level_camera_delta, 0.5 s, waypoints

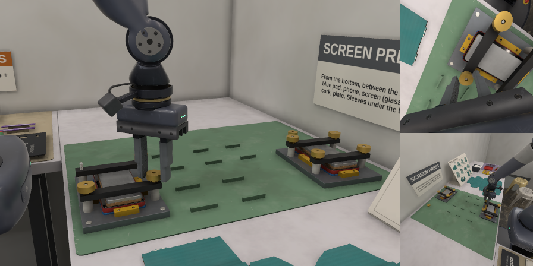R -77 256 566, 0 100 0, -93 0 37, 33. Base. Camera 320, 0 31 95, 100 -1 0

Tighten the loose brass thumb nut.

R500500500500365500500 B500500500
